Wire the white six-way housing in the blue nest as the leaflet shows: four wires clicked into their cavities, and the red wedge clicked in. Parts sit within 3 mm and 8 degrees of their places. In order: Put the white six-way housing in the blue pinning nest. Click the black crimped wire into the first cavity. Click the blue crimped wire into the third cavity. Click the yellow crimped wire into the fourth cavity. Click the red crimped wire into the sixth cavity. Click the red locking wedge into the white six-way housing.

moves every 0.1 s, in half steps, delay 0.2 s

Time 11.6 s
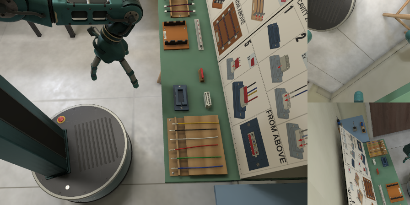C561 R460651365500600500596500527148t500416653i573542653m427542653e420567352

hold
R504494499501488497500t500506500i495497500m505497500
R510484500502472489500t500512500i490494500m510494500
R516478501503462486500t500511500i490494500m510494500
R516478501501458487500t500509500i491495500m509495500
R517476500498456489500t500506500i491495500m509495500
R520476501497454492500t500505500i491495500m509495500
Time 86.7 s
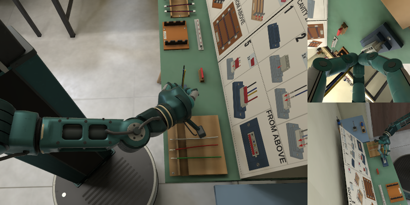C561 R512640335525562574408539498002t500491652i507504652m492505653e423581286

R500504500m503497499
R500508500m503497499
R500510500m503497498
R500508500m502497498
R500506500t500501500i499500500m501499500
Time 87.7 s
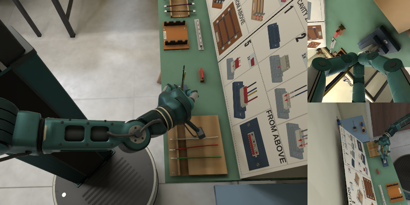C561 R512642335525562574408539498005t500489653i508504652m490506653e424581286

Rm496502499
hold
hold
R500500500501500502500i502501501
R501498502503496508500
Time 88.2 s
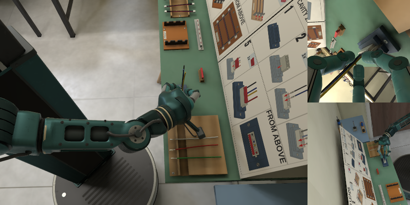C561 R512642335525562574408539498015t500484653i513507652m486508652e424581286

R502498503505492514500
R504498502507492517500
R504498499507490522500
R504498502509488528500
R504496502510488529500
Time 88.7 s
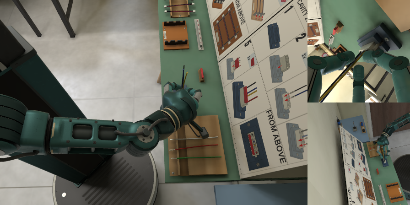C561 R512642335512561578404527493016t500484653i514508653m486508652e430581287

R504496502509488523500
R503498501505492518500
R501500502502496511500
hold
hold
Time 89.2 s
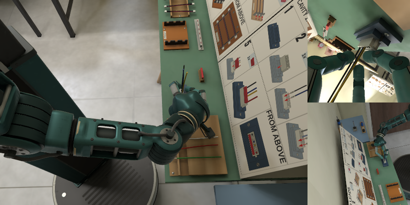C561 R512641336493556583401509486016t500484653i514508653m486508652e439581287

hold
Rt500503500i497498500m502499500
Rt500505500i495497500m504498500
Rt500505500
Rt500505500i495497500m504497500
Rt500505500i495497500m505497500
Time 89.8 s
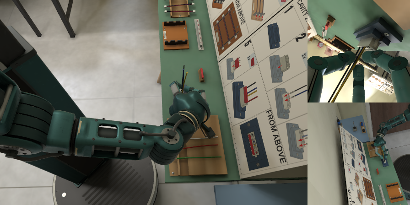C561 R512641336493556583401509486010t500487653i511507653m488507653e439581287

Rt500505500i499499499
Rt500502499i497499498m501499499
Rt500511494i486492492m512493493
R500500500t500519489i476486484m522487484
Rt500524485i470483477m528484478
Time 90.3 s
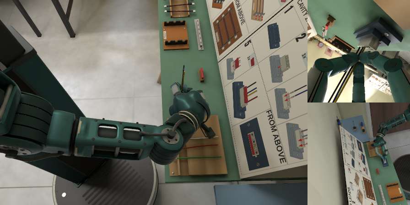C561 R512641336493556583401509486004t500490653i509505653m491505653e439581287

Rt500519489i478487484m520488485
R500502500t500518490i480488486m519489487
R500506500
R500512500
R500516500t500519489i479488485m520488485
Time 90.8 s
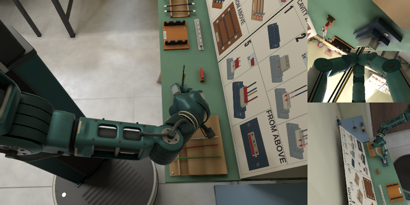C561 R512642336493556583401509486000t500491653i506503652m494504652e439581287

R500520500t500521488i477487483m522487483
R501522502t500523486i475485480m525486480
Rt500524485i474485479m526485479
hold
hold
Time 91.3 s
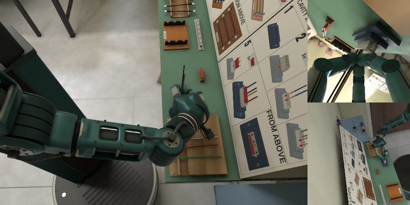C561 R512643336493555583401509486000t500490653i504502651m494504652e441581287

R500508500t500513493i486492491m514492491
R500502500t500500501i499500500m501500500
R500500500t500499500i501500500m499500500
R500502500t500499500i501501500m499501500
Rt500498499i501501499m499501499
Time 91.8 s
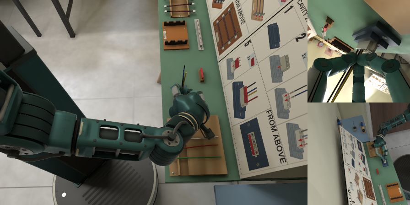C561 R512643336493556583401509486002t500488654i506503652m492504653e440581287

R501500502t500498499i502501499m498501499
R501496502t500496499i506504500m497502500
R500494500t500497499i508504501m497502500
R500494500t500499499i506503501
R500494500i502501501
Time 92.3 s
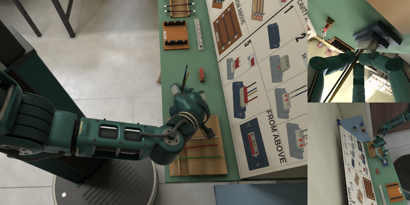C561 R512642336493556583401509486011t500484653i511506651m489506652e440581287

Rt500501500m499501501
hold
hold
hold
R502498474499504496500
R503494452498512489500t500502500i498499500m502499500
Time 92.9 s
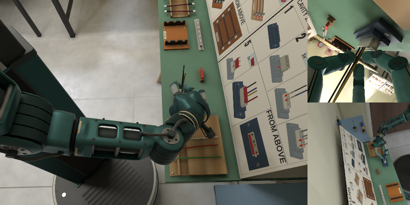C561 R512641336493556583401509486013t500485653i513507652m487507653e439581287

R505492458495522482500t500504498i495497498m506497497
R508492473491532477500t500502500i499499500m502499500
R509494477486536476500
R510492476484536477500m498501501
R514492474482536481500
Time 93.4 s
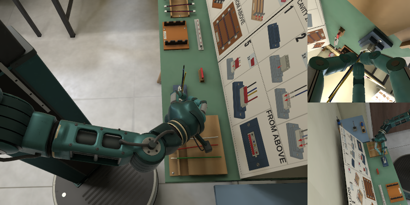C561 R515640326521561577403525507008t500488652i510506652m490506652e426581287

R515492473480534485500
R515492473480532489500
R515492473481530494500
R512494475482526498500
R513492477484524501500
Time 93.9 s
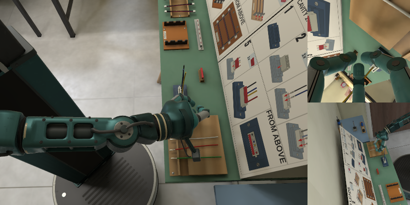C561 R519638318550568554413540529009t500487653i511506652m489506653e415579284

R515492475483524504500
R512494472482526510500
R512496468483530514500
R509498467485530520500
R505500468486530526500
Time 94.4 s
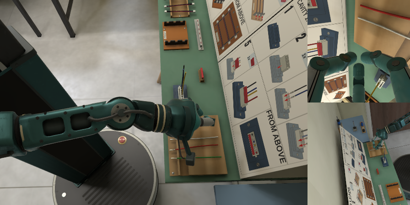C561 R523636310555578529420541543009t500487653i511506652m489506653e417579281

R498506470487530531500
R494508473488528535500
R489512476491524540500
R489510481493520543500
R491508484494516545500
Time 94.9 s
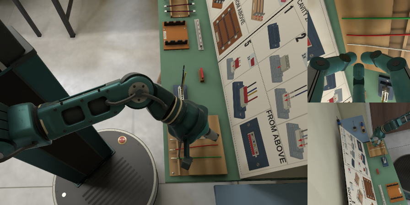C561 R521639302534594507424523560009t500487653i511506652m489506653e427581284

R495508489496512547500
R496506491497510546500
R498506489496510544500
R497508492494508545500
R497508492494508548500
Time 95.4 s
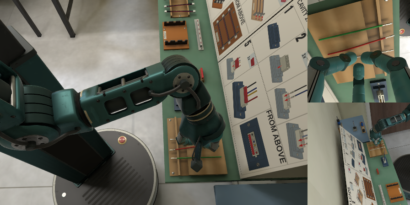C561 R518641298493600502428494569009t500487653i511506652m489506653e446581290

R497508492495510549500
R495510493496510547500
R495512496496510544500
R496510498496508539500
R497508499495506532500
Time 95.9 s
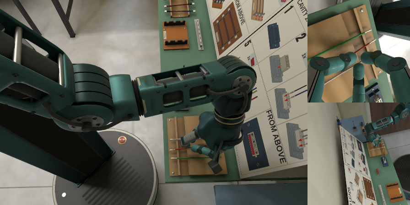C561 R516644297450587501443467575009t500487653i511506652m489506653e472573295

R496506501499504520500
R496502501500502510500
hold
hold
hold
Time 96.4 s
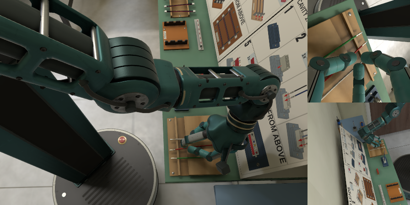C561 R515644297436577501452459578009t500487653i511506652m489506653e485565297

hold
R482518495504502492500
R467530494510502486500
R471526496508502490500
R489514498
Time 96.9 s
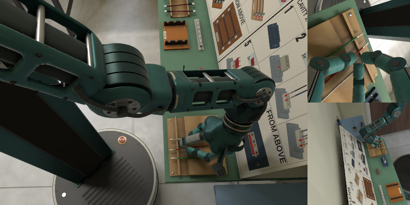C561 R511648296440580504451459577009t500487653i511506652m489506653e477570295

R500508500
R503506501
hold
hold
Rt500501501i498499500m502499500
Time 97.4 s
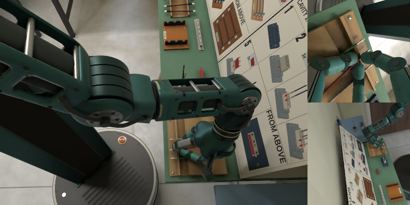C561 R510650296441581505451459577008t500489652i511506652m489506652e475571295

Rt500504501i496498500m504498500
hold
Rt500505500i496498500m505497500
Rt500502499i498499499m502499499
Rt500503498i497498498m504498498
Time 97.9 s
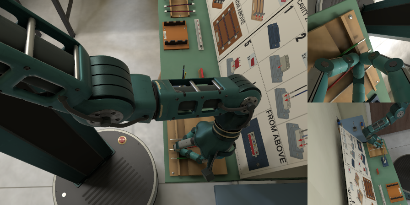C561 R510650296441581505450459577003t500492653i509505653m491505653e475571295

hold
hold
hold
R498496501
R498490501
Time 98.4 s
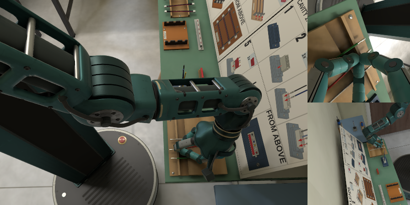C561 R510650296441581505450459577002t500492653i508505652m491505653e475571295

R498486501
R500484500
R500486500
R500490500
R500494500
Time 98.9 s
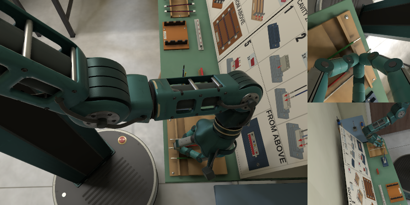C561 R510647296442581505450459577002t500492653i508504652m491505653e473572294

hold
hold
R503486501499498491500
R504472502499494481500
R503476505501492473500
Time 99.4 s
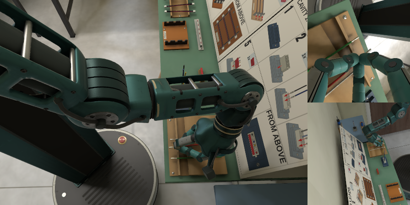C561 R510645296444582505449461577002t500492653i508504652m491505653e471573294

R503488508503492469500
R506494508502492467500
R507494507502492467500
R506494505502492467500
R505494507502492467500
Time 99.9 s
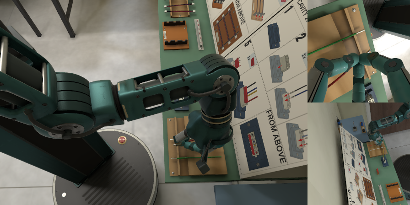C561 R513641298469595502434477572002t500492653i508504652m491505653e455579292

R505494507502492467500
R505494507501492470500
R506494508502490467500
R507494507501490466500
R507494507502490467500
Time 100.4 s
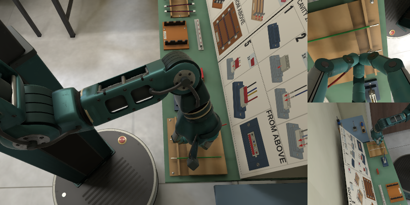C561 R515639300499600503424498565002t500492653i508504652m491505653e440581288

R508494509502488467500
R510492510503486469500
R512492514504486471500
R513492515506484469500
R511492516506482469500
